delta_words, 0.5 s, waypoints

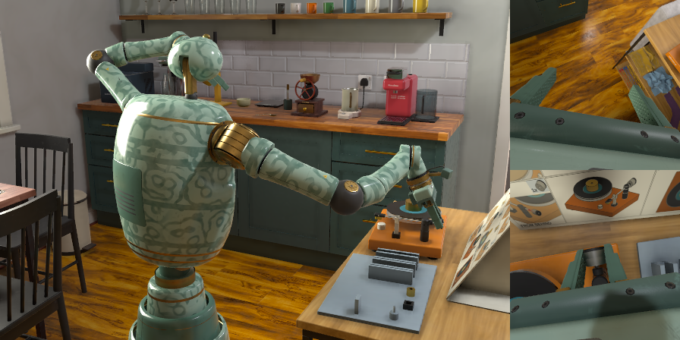R 529 619 1574, 42 89 -18, -34 -3 -94, 28. L -137 283 2144, 62 73 28, 41 1 -91, 110. Base. Camera 724, 0 28 96, 100 1 0

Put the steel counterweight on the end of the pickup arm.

R right 1 down 3 away 1 tipnear 21 tipleft 8 close 28 L right 0 B500500500
